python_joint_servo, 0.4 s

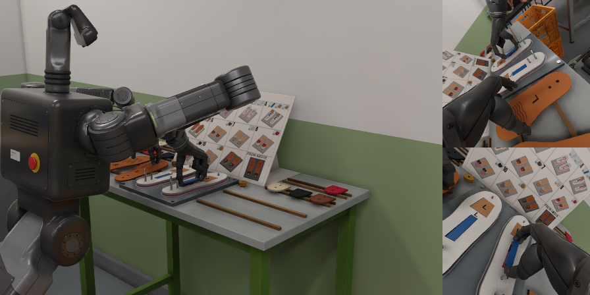R joints 117 27 -119 127 55 -72 110, 431 -67 38, -1 0 -100, 100 -1 -1, 60, tips 16 8 124, 24 83 126, 6 83 125, -10 43 56, -22 42 51. L joints 94 59 -91 105 114 -60 -46, 449 186 54, 0 0 -100, -9 100 0, 92, tips 15 7 124, 24 -100 126, 6 -101 125, -10 -40 66, -22 -39 59. Torso joints 217. Base. Camera -690 -1274 582, 70 67 -26, 69 -72 -1
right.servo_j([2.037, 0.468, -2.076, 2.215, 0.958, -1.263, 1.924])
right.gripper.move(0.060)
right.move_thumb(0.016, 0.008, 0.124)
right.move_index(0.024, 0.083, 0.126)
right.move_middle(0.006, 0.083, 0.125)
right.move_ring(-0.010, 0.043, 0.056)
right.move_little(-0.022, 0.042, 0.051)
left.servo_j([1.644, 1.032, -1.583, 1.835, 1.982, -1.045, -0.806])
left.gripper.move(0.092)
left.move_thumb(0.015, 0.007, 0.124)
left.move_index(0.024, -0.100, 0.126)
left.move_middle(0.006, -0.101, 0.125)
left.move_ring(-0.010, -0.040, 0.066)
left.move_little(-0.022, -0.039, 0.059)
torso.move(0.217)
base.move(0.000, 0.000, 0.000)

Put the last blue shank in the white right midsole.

right.servo_j([2.035, 0.469, -2.077, 2.215, 0.956, -1.261, 1.924])
right.gripper.move(0.065)
right.move_thumb(0.016, 0.005, 0.124)
right.move_index(0.024, 0.085, 0.125)
right.move_middle(0.006, 0.085, 0.125)
right.move_little(-0.021, 0.041, 0.051)
left.servo_j([1.643, 1.032, -1.584, 1.835, 1.981, -1.045, -0.806])
left.move_little(-0.021, -0.039, 0.059)
